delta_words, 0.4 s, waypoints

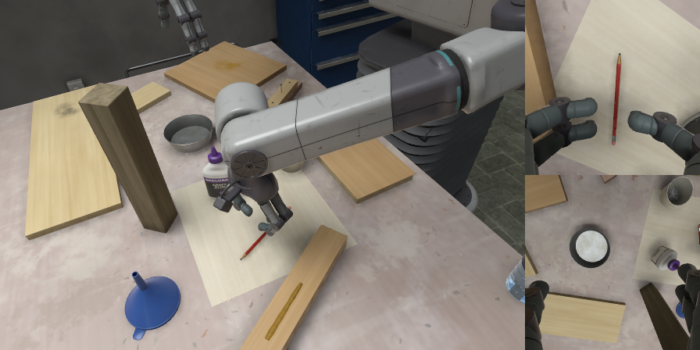R -186 300 704, 0 100 0, 59 0 -81, 126, tips 0 -75 146, 12 74 147, -12 74 147. L -51 533 411, 0 100 0, -77 0 64, 27, tips 0 23 129, 12 -21 130, -12 -21 130. Camera 612, -6 71 70, 100 8 0

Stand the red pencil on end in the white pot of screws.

R right 0 L left 2 down 26 away 6 tipaway 0 close 1t500501500i500500500m500500500
